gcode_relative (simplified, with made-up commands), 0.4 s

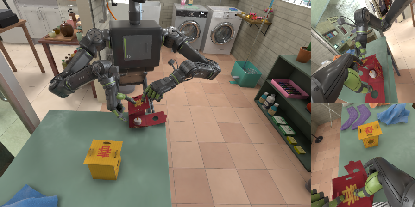R 456 -106 109, 13 73 -67, 72 -53 -44, 51, tips 15 1 125, 15 92 125, 6 43 74, -10 40 66, -21 39 60. L 416 6 127, -2 -34 -94, -22 92 -33, 52, tips 15 -1 125, 15 -93 125, 6 -43 75, -10 -40 66, -21 -39 59. Base. Camera 1010 -165 619, -73 24 -64, 26 96 6

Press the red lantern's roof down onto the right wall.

T1 G91 G1 X-0.4 Y0.3 Z0.3 A0.0 B0.0 C0.0 S51.2
T2 G91 G1 X-1.3 Y-1.3 Z-7.7 A0.0 B0.0 C0.0 S50.7
T2 M100 (index) 0.8 1.3 0.1
